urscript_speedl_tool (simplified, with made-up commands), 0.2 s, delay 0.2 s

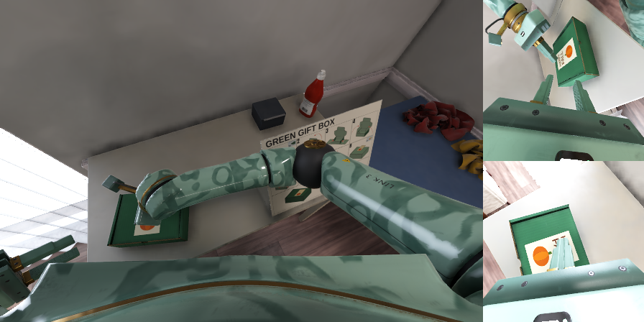R -264 489 149, -58 79 16, 4 -18 98, 0. L -376 440 34, 61 49 62, -27 87 -42, 40. Base. Camera 582, 0 87 50, 100 0 0

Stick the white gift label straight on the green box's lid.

right: speedl(in_tool([-0.031, -0.018, 0.045, 0.00, 0.00, 0.00]), a=5)
right: rq_move(255)
left: speedl(in_tool([-0.003, 0.001, -0.003, 0.00, 0.00, 0.00]), a=5)
left: rq_move(163)
set_base([0.000, 0.000, 0.00])
